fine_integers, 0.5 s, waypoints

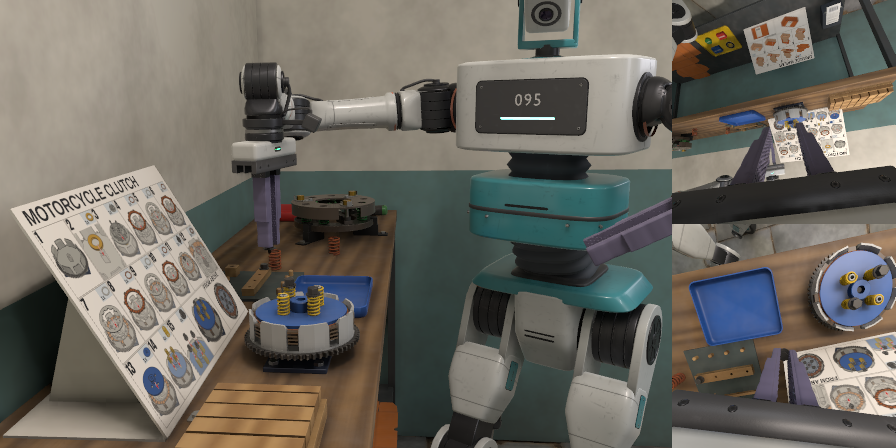R 503 -295 960, 0 0 -100, 97 25 0, 13. L 415 215 997, 33 -80 -50, 92 38 0, 40. Base. Camera 1229 463 1196, -75 -63 -20, -64 77 -2
50316,-29522,96031,-19290,-24781,65,1275,41513,21546,99743,12093,18066,-6985,4026,0,0,0

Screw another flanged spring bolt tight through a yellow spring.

57943,-19704,98551,-10375,-29664,68,0,41517,21552,99734,12090,18060,-6998,4026,-1,-4,3
